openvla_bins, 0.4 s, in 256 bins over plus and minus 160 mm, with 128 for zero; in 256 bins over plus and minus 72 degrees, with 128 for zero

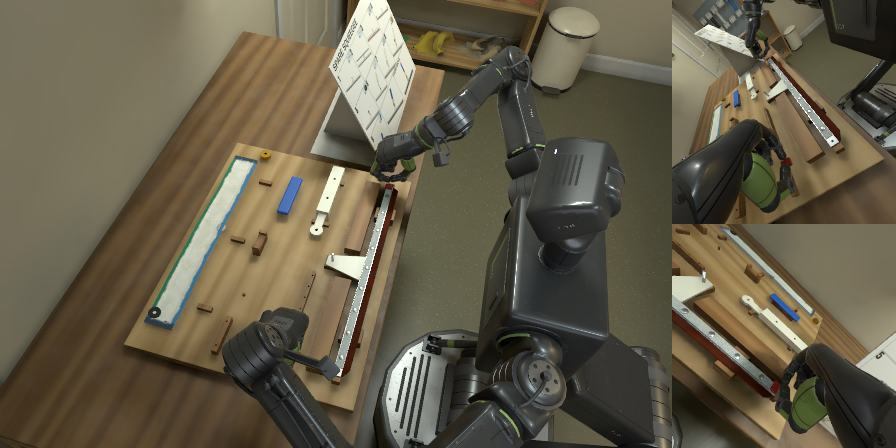R 121 -97 1206, -4 62 79, -99 -12 5, 0, tips 17 40 105, 20 51 107, 7 44 68, -10 41 61, -22 41 55. L -73 227 923, -2 65 76, -27 73 -63, 2, tips 17 -34 107, 18 -56 108, 7 -44 64, -10 -42 58, -22 -41 52. Base. Camera 945, 4 -61 -79

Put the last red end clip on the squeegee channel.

128 131 128 128 128 128 0 128 128 128 128 128 128 128 128 128 128 128 128 128 128 128 167 141 131 127 128 128 1 128 128 128 128 128 128 128 128 128 128 128 128 128 128 128 128 128 128
